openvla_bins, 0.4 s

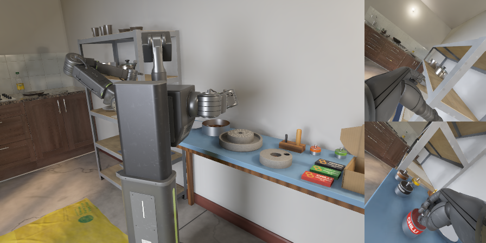R -7 40 1665, -6 82 56, -32 -55 77, 5, tips 13 31 103, 20 46 105, 5 50 105, -8 34 52, -17 33 47. L -298 -303 1557, 42 -13 90, 91 13 -40, 81, tips 13 10 103, 18 -89 104, 3 -89 105, -11 -90 102, -24 -88 86. Base. Camera 556, -5 -96 -28

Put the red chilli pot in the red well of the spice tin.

152 99 116 129 142 131 0 128 128 128 128 128 128 128 128 128 128 128 127 128 128 127 128 128 128 128 128 128 255 128 128 128 128 128 128 128 128 128 128 128 128 128 128 128 128 128 128
